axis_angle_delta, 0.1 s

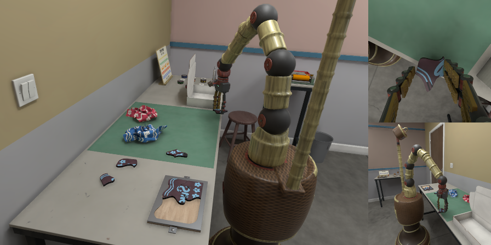R 219 -491 61, 0 -1 -100, 44 -90 0, 64. Base. Camera 346 977 653, 5 -90 -43, -100 -8 5

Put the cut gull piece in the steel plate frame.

position: 1.7 5.6 0.7; rotation: 0.03 -0.01 1.00 15.0; gripper: 6.2
base: 0.0 0.0 0.0
